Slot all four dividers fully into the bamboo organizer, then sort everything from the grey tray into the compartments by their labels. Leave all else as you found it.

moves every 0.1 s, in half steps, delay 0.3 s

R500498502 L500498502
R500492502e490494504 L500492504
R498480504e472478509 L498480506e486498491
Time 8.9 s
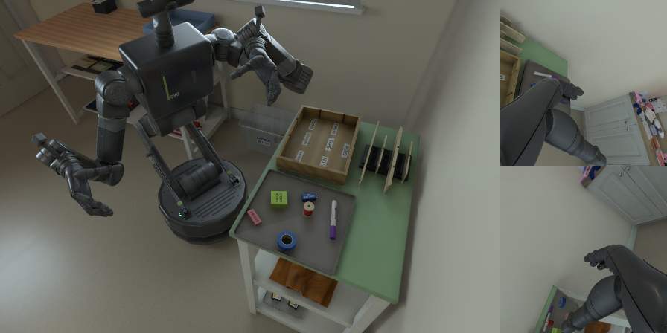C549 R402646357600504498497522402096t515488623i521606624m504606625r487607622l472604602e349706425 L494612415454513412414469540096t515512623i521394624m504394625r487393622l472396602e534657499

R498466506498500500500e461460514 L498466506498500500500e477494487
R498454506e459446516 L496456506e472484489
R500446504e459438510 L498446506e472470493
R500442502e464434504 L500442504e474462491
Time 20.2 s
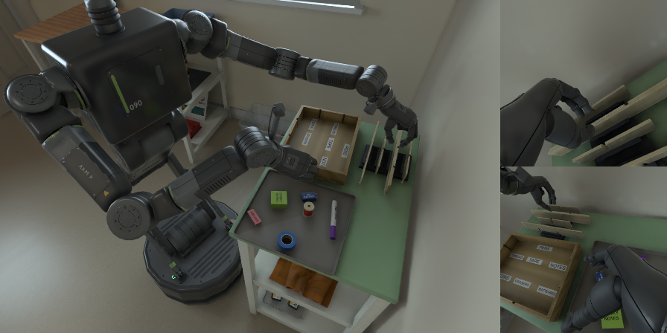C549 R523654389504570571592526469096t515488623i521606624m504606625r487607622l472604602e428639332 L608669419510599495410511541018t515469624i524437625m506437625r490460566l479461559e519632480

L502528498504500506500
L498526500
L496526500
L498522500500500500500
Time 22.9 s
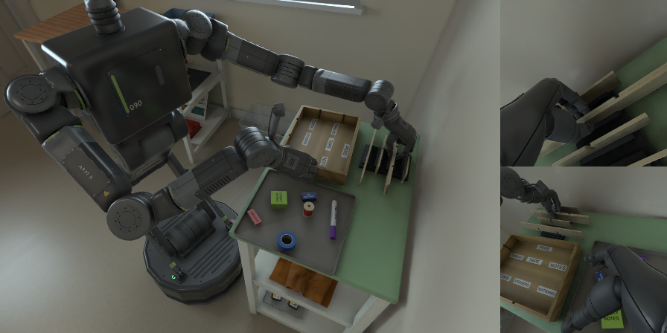C549 R523654389504570571592526469096t515488623i521606624m504606625r487607622l472604602e428639332 L610682418500600500409500541006t515464625i521443626m504443626r490460566l479461559e521633469

L496444500
L496446500
L496456500
L498472500
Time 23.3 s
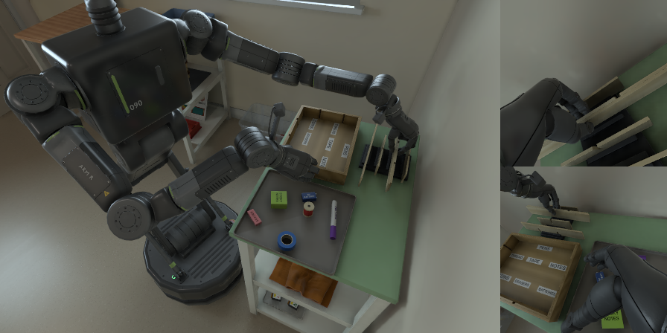C549 R523654389504570571592526469096t515488623i521606624m504606625r487607622l472604602e428639332 L610676418500600500409500541006t515464625i521443626m504443625r490460566l479461559e521631470

L498486500
hold
hold
Lt501494498i502504498m503501499
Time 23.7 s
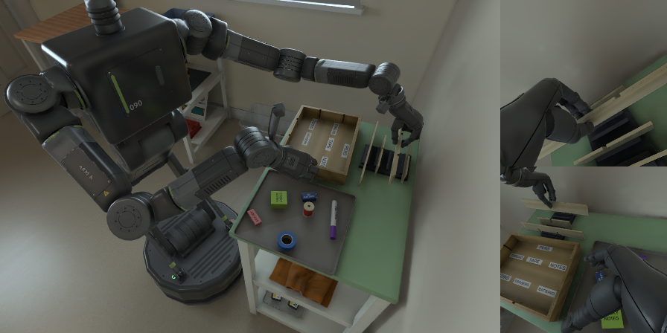C549 R523654389504570571592526469096t515488623i521606624m504606625r487607622l472604602e428639332 L610668418500600500409500541006t515464625i521443626m504443625r490460566l479461559e523628471

Lt501486495i502508497m502505497r500499498l500500499
Lt502478492i500511496m501509496r500500497l501500497
Lt502476490i498512495m500511494r500500497
Lm499512494r500500497l501499497
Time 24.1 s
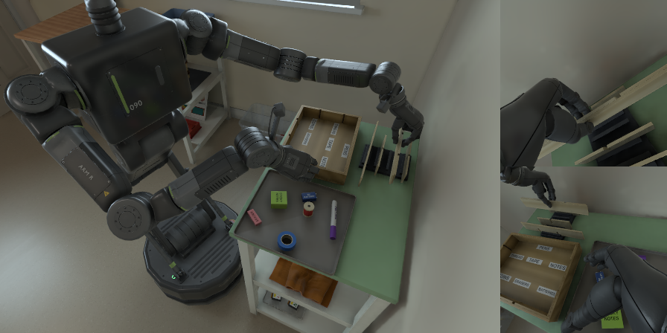C549 R523654389504570571592526469096t515488623i521606624m504606625r487607622l472604602e428639332 L610668418500600500409500541006t515464625i521443626m504443625r490460566l479461559e523628471

Lt502477491r500500497
Lr500500497l500500498
Lr500500497l500500498
hold
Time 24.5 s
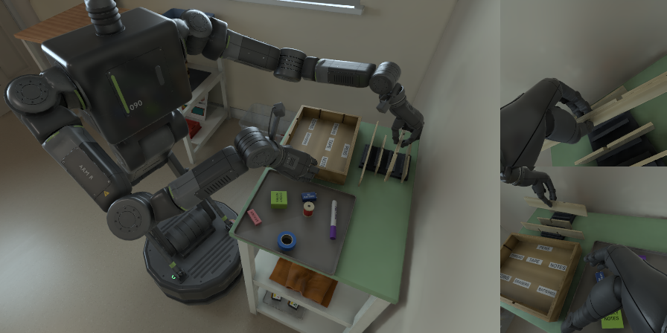C549 R523654389504570571592526469096t515488623i521606624m504606625r487607622l472604602e428639332 L610668418500600500409500541004t515462625i523444625m506442625r490460562l479460556e523628471

Lt503477491r500499498l500499498
Ll501501502
hold
hold
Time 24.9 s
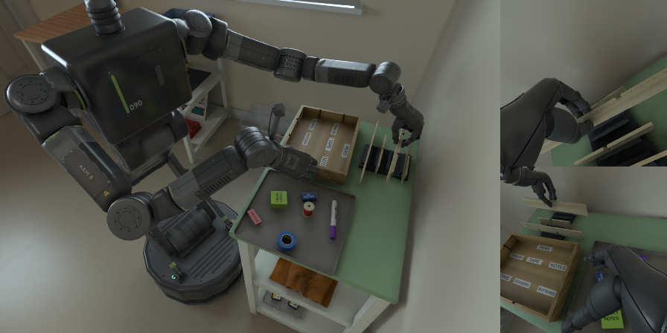C549 R523654389504570571592526469096t515488623i521606624m504606625r487607622l472604602e428639332 L610668418500600500409500541004t515462625i523444625m505443625r490460559l479460553e523628471

Ll501501502
hold
Ll501501502
hold
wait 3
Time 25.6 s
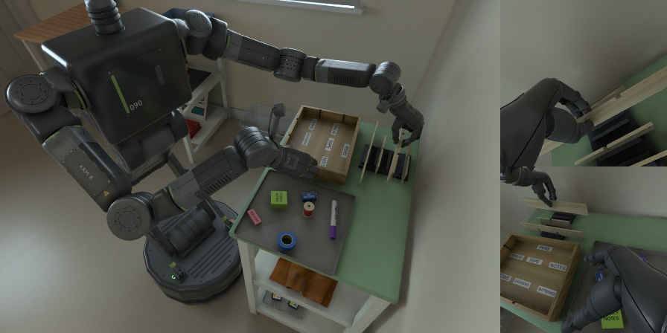C549 R523654389504570571592526469096t515488623i521606624m504606625r487607622l472604602e428639332 L610668418500600500409500541004t516462625i523443626m505443625r491459558l480462557e523628471

L494494502500508500500
L488494503500516500500
L482492507500530500500
L476492509500542500500
L471490511500552500500
L465492512500560500500
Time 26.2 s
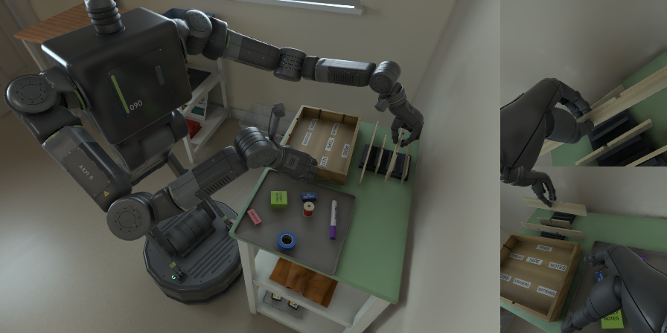C549 R523654388504570571592526469096t515488623i521606624m504606625r487607622l472604602e428639332 L609668418500600500411500546004t516462625i523443626m505443625r491459558l480462557e522628472

L463492512500564500500
L465490512500564500500
L465490512502564500500
L463492514502564500500
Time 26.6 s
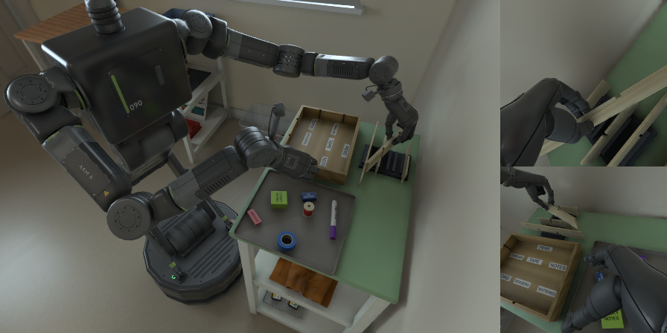C549 R523654389504570571592526469096t515488623i521606624m504606625r487607622l472604602e428639332 L604667421500600500433499574004t516462625i523443626m505443625r491459558l480462557e522627477

L463492512500564500500
L463492512500566500500
L463494512502566500500
L463494514502564500500
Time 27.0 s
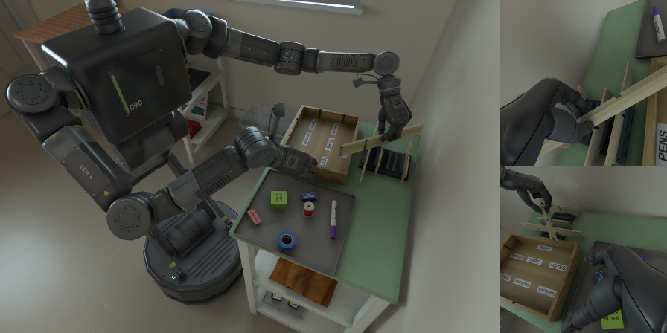C549 R523654389504570571592526469096t515488623i521606624m504606625r487607622l472604602e428639332 L597666423500600501473499596004t516462625i523443626m505443625r491459558l480462557e523625477

L463496514502564500500
L463496514500564500500
L463496514502564500500
L463496512502564500500
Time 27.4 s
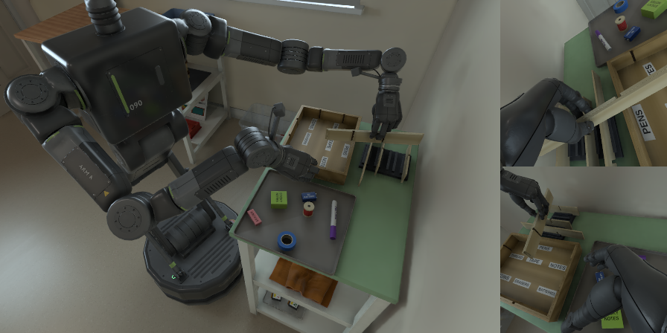C549 R523654388504570571592526469096t515488623i521606624m504606625r487607622l472604602e428639332 L590665426501600502519498598004t516462625i523443626m505443625r491459558l480462557e525622473

L463498512502564500500
L463498514500564500500
L463498514500564500500
L463498512500564498500e504490502
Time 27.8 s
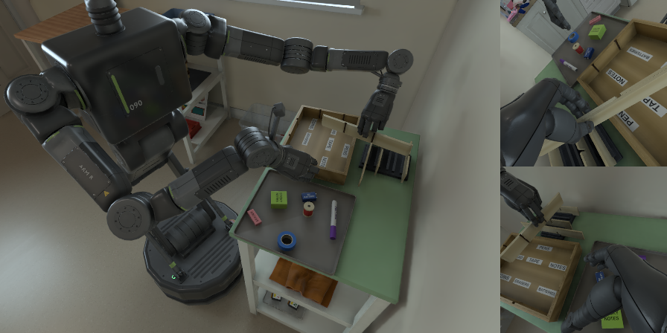C549 R523654389504570571592526469096t515488623i521606624m504606625r487607622l472604602e428639332 L583665429502600502561498579004t516462625i523443626m505443625r491459558l480462557e527618467

L463498512502564498500e505478516
L461500516502564500500e505472524
L461500514500562500500e505472526
L463502514500562500500e503476524
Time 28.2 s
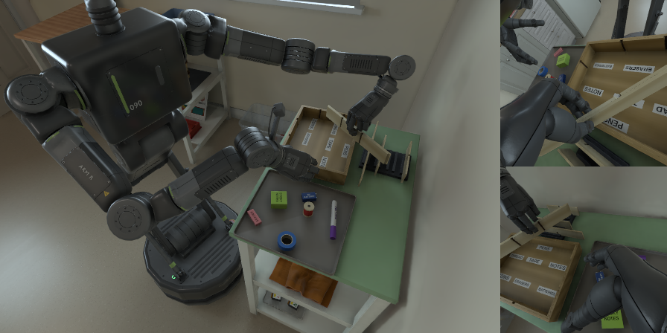C549 R523654388504570571592526469096t515488623i521606624m504606625r487607622l472604602e428639332 L576666431503600500590497543004t516462625i523443626m505443625r491459558l480462557e528617465

L465504514500558500500e503482520
L469506513500554500500e501486516
L476506509500542500500e501486512
L484506505500528500500e502490506
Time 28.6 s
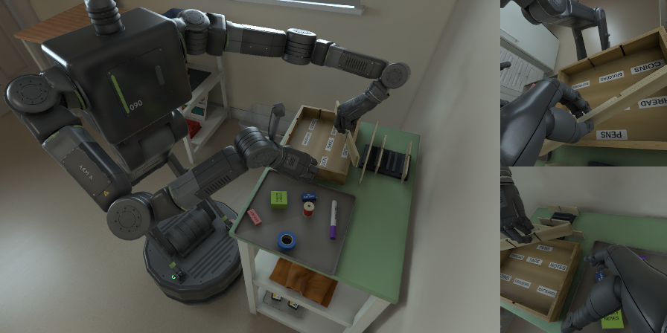C549 R523654389504570571592526469096t515488623i521606624m504606625r487607622l472604602e428639332 L568667435504600499600496493004t516462625i523443626m505443625r491459558l480462557e529611472

L490506504500514500500e502496500
L494504500
L496502500
L496498500500500500500
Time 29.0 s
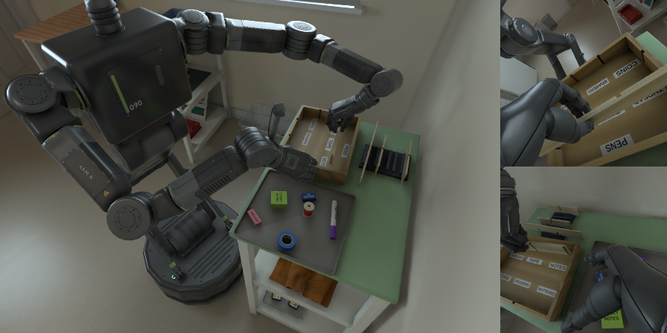C549 R523654389504570571592526469096t515488623i521606624m504606625r487607622l472604602e428639332 L565669436504600498595496468004t516462625i523443626m505443625r491459558l480462557e529609474

hold
hold
hold
L498496498500502502500
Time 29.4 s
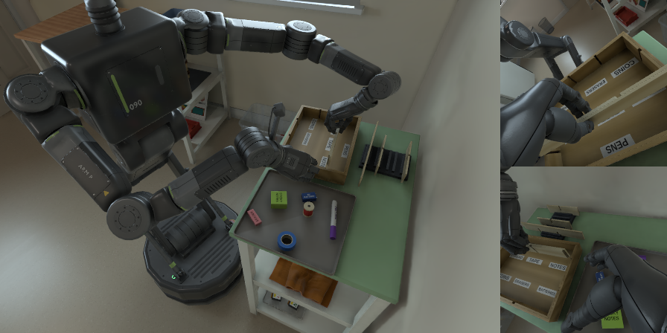C549 R523654389504570571592526469096t515488623i521606624m504606625r487607622l472604602e428638332 L564670437503600498594496466004t516462625i523443626m505443625r491459558l480462557e529609474

L496496498
L496498498502502502500
L496500500
L496504500
L498506502
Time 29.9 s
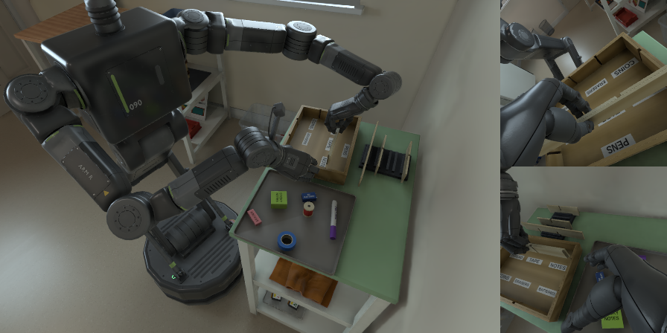C549 R523654389504570571592526469096t515488623i521606624m504606625r487607622l472604602e428638332 L564670436502600498594497465004t516462625i523443626m505443625r491459558l480462557e529609474

L500504504
L500500504
L498500502
L496500502502500498500
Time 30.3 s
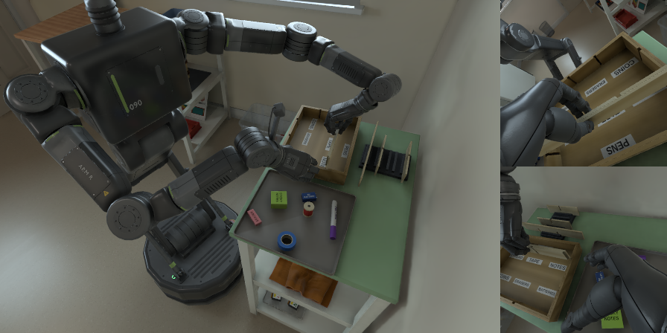C549 R523654389504570571592526469096t515488623i521606624m504606625r487607622l472604602e428638332 L564671436502600499594498465004t516462625i523443626m505443625r491459558l480462557e529609473

L496502500504500496500
L496504500
L496508498
L496510498502500500500
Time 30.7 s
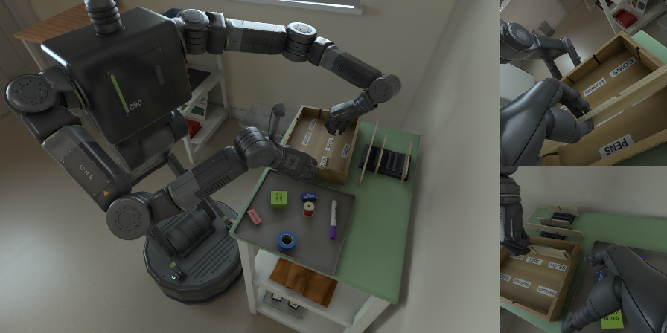C549 R523654388504570571592526469096t515488623i521606624m504606625r487607622l472604602e428638332 L564672437502600499594498465004t516462625i523443626m505443625r491459558l480462557e529610473

hold
hold
L498498500
hold
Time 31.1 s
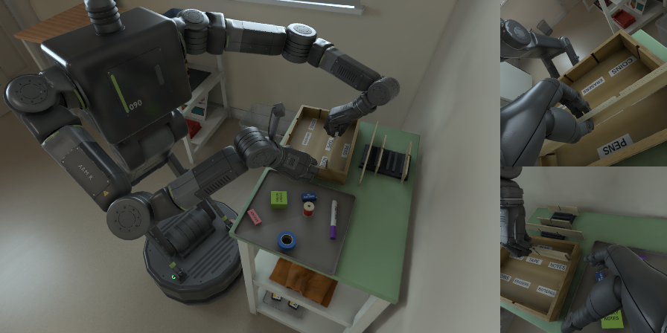C549 R523654389504570571592526469096t515488623i521606624m504606625r487607622l472604602e428638332 L564674436503600501594497465004t516462625i523443625m505443625r491459558l480462557e529610472

hold
L496494498502500498500
L496490496
L494490494
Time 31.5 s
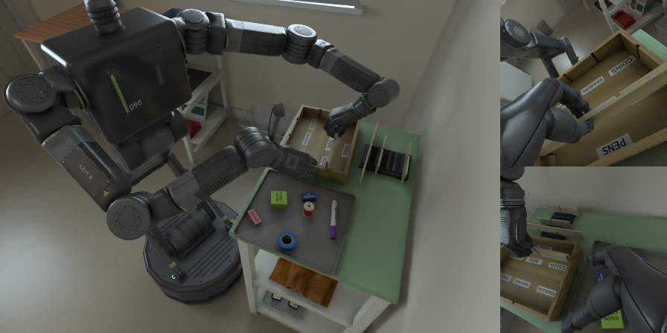C549 R523654389504570571592526469096t515488623i521606624m504606625r487607622l472604602e428638332 L564674436503600502593498465004t516462625i523443625m505443625r491459558l480462557e529611471

hold
L496498498
L498502502496500502500
L500510504492500504500
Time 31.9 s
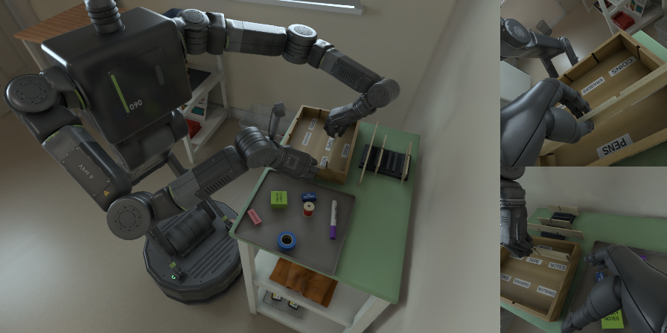C549 R523654389504570571592526469096t515488623i521606624m504606625r487607622l472604602e428638332 L564674436504600503593497465004t516462625i523443626m505443625r491459558l480462557e529610471

L500514506490500504500
L498510504
L498502502
hold
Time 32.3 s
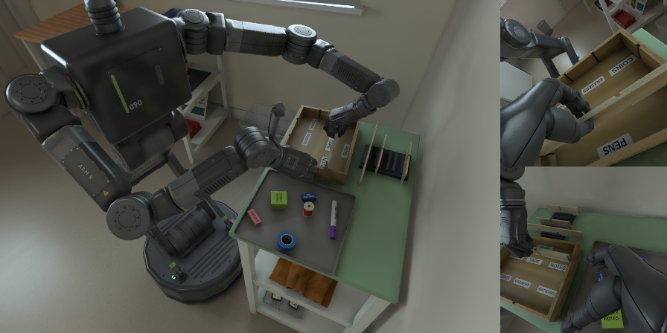C549 R523654388504570571592526469096t515488623i521606624m504606625r487607622l472604602e428638332 L564675436502600499593498465004t516462625i523443625m505443625r491459558l480462557e528611472

L498498500
hold
Lt501484494i499507497m501506497r499501507l499499502
Lt503470486i497515494m500513493r499500505l499499500
L496498500t505459476i496521490m499519489r500499500l500499498
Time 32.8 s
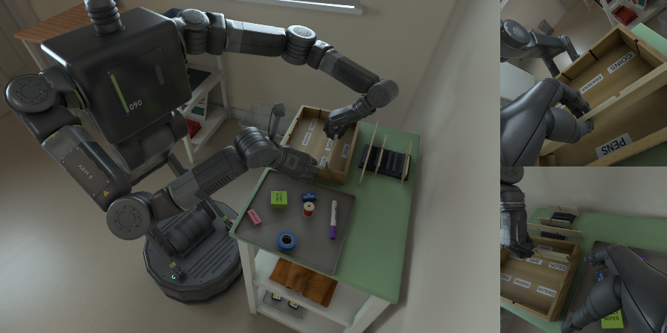C549 R523654388504570571592526469096t515488623i521606624m504606625r487607622l472604602e428638332 L564677436502600497593497465004t516462625i523443625m505443625r491459558l480462557e528612472

L496502500r500500497
L496508500t505460477r500500497l501499497
L498514502r500499497
L498522502r500499497l500499498
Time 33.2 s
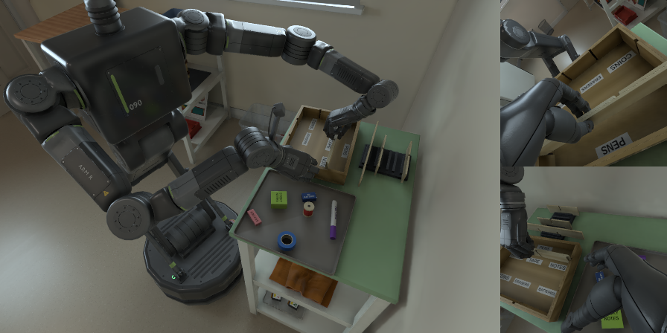C549 R523654388504570571592526469096t515488623i521606624m504606625r487607622l472604602e428638332 L564677436502600497593497465003t516461624i523443625m506443625r490459562l479461557e528612472

L498528502
L498526500m495519489r500499498l500499498
L498516500
hold
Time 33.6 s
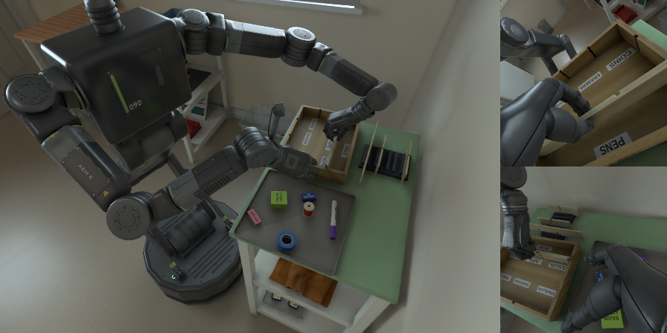C549 R523654388504570571592526469096t515488623i521606624m504606625r487607622l472604602e428638332 L564680436502600497593497465003t517461624i524443625m509443625r490458558l479460554e528613471

Lm496520488r499499499l500499499
hold
L496498500
Lt506460477m500519489
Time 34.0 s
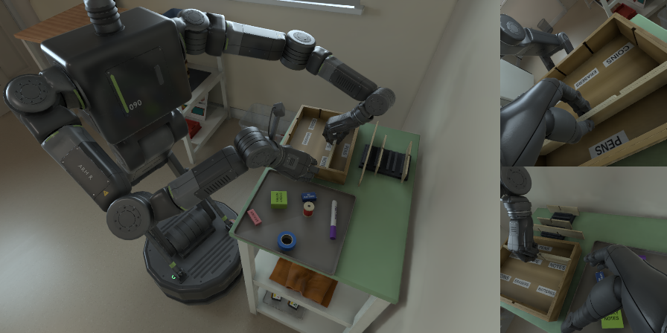C549 R523653389504570571592526469096t515488623i521606624m504606625r487607622l472604602e428638332 L564683436502600497594497465003t517461624i524443625m509443625r490458556l478459552e528615470

L496498498498500500500
hold
hold
hold
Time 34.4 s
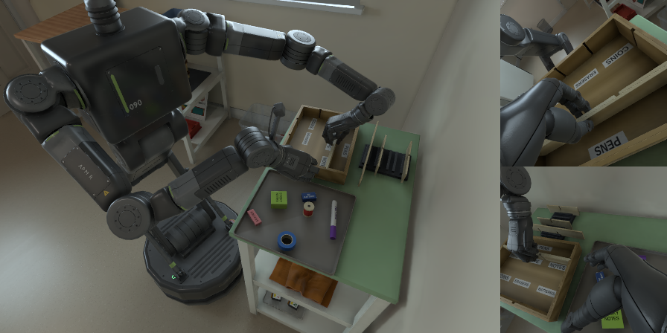C549 R523654389504570571592526469096t515488623i521606624m504606625r487607622l472604602e428638332 L564683437502600497593497465003t516461624i524443625m504443625r490457556l478458551e528615470

Lt503478491i498511496m501510495
L496496498t500501500i500501500m500501500
Li500499500m499499500
L496494498t500501500i500498500m499498500
Lt500501500i500498500m500498500
L498492500t500502500i500497500m500498500
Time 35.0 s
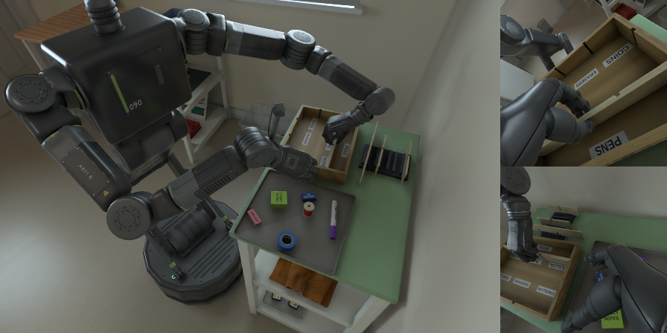C549 R523654389504570571592526469096t515488623i521606624m504606625r487607622l472604602e428638332 L564683436502600497593497465006t516463625i524442626m505442625r489457556l478458551e528615470

L498490500t499503500i500497500m500497500
L498484500t499504500m500499500r500501501l500501501
L498476500500496498500i500499500m501500500r500501502l500500503
L500468498500490498500t499501500r500502506l501502505
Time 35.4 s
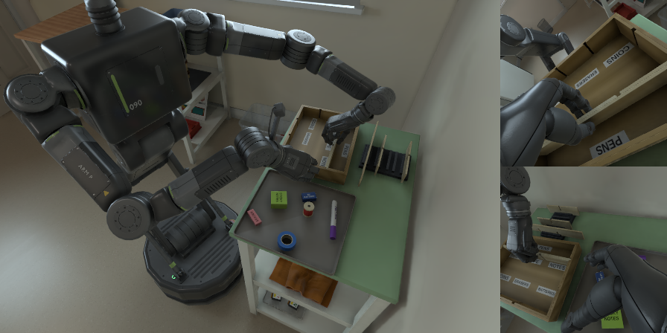C549 R523654389504570571592526469096t515488623i521606624m504606625r487607622l472604602e428638332 L564683436502600497593497465011t516465625i524439626m504439625r489457556l478458551e528614471

L506464496500478500500m501500500r500501504l501501503
L510464492500466502500r501503504l501502504
L516472491500452500500r501502503e506488492
L521480489502440500500r500501503l501501503
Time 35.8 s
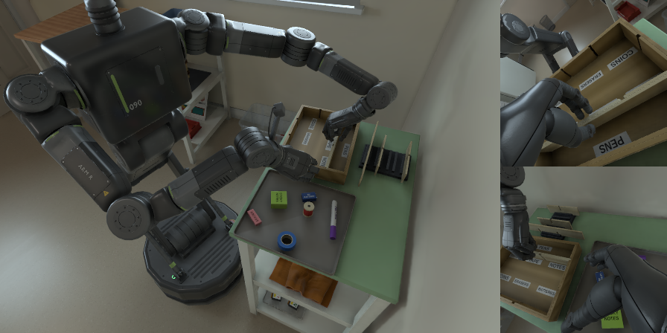C549 R523654389504570571592526469096t515488623i521606624m504606625r487607622l472604602e428638332 L565678436503600497595497469015t515468625i524438626m505439625r490459560l478460555e528613472

L525484489502432500500m501500500
L525488487500432500500r500500502
L525490487500432500500r500499501
L525488487500430500500r500499501
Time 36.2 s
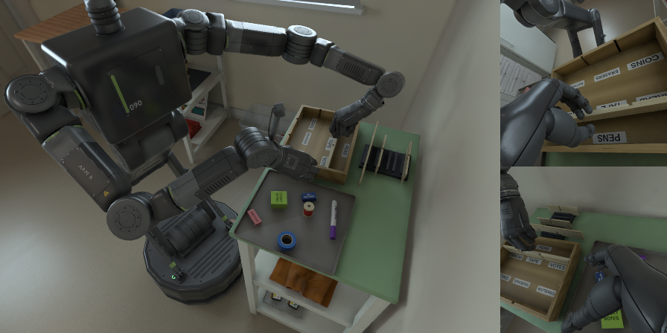C549 R523654388504570571592526469096t515488623i521606624m504606625r487607622l472604602e428639332 L569673434503600499600497506015t515468625i524438626m506439625r490461564l479461559e529611471

L525488487500430500500r500499501
L525490489500430500500
L525492489500432500500e494496536
L525492487498432500500
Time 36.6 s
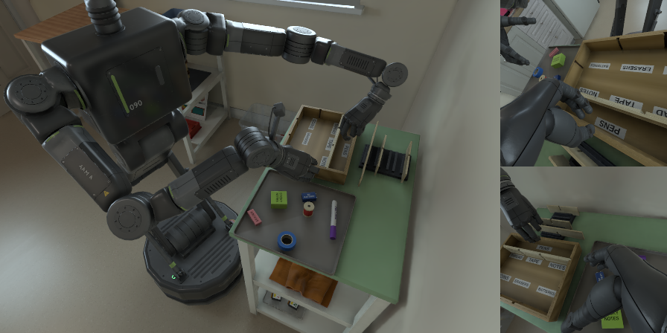C549 R523654389504570571592526469096t515488623i521606624m504606625r487607622l472604602e428639332 L575671431502600500585498553015t515468625i524438626m507439625r490460565l479461559e529611472

L525494487498430500500
L525496487500430500500
L525496487500432500500
L525496487498432498500
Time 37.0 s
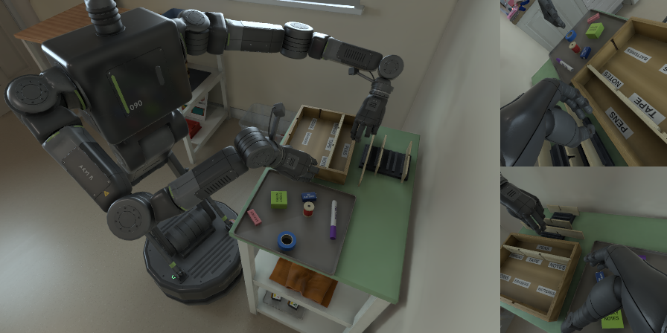C549 R523654389504570571592526469096t515488623i521606624m504606625r487607622l472604602e428639332 L581670429501600501549499587015t515468625i524438626m507439625r490460566l479461559e527611479

L527496487498430498500
L525498489498430500500e493484530
L525500487500430500500e493484522
L525500487500430500500
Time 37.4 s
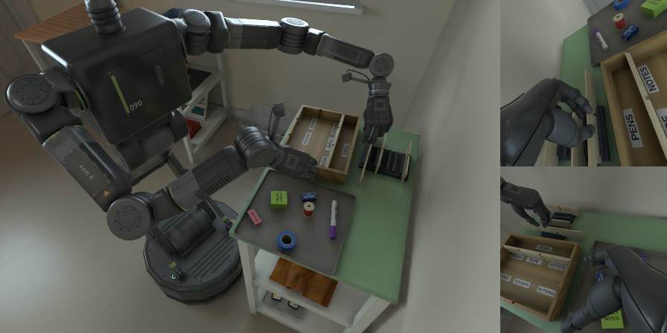C549 R523654389504570571592526469096t515488623i521606624m504606625r487607622l472604602e428639332 L586670426501600501501499600015t515468625i524438626m507439625r490460566l479461559e524611488

L525502487498430500500
L525504487498430498500
L525504487498432498500
L523504487498436500500
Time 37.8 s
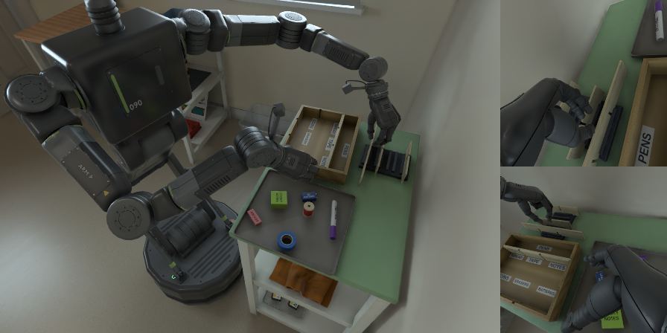C549 R523654389504570571592526469096t515488623i521606624m504606625r487607622l472604602e428639332 L593671424500600501447499585015t515468625i524438626m507439625r490460566l479461559e523608492

L519508489500444500500
L514510493500454500500
L508512494500470498500
L504510498500484498500
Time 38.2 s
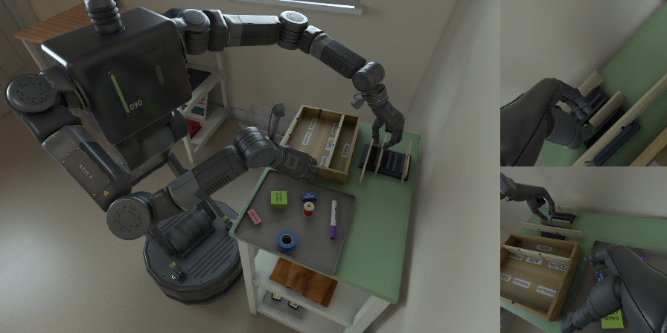C549 R523654389504570571592526469096t515488623i521606624m504606625r487607622l472604602e428639332 L598672421500600500418500558015t515468625i524438626m507439625r490460566l479461559e524608491

hold
L498498500500498500500
hold
hold
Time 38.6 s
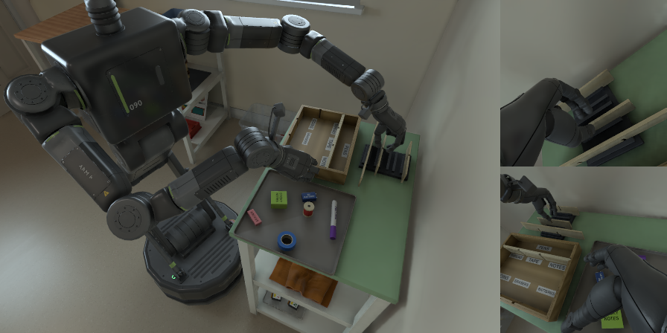C549 R523654388504570571592526469096t515488623i521606624m504606625r487607622l472604602e428639332 L600675421500600500409500541015t515468625i524438626m507439625r490460566l479461559e525609487

L496502500
L496510500
L496520502
L498528502
L498526500
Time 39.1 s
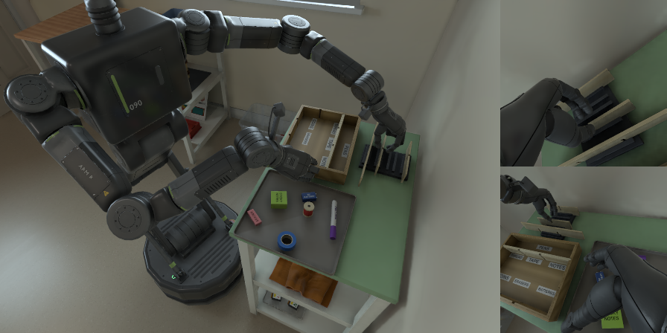C549 R523654389504570571592526469096t515488623i521606624m504606625r487607622l472604602e428639332 L600676421500600500409500541015t515468625i524438626m507439625r490460566l479461559e525610487

L498516500
L496506500
hold
hold
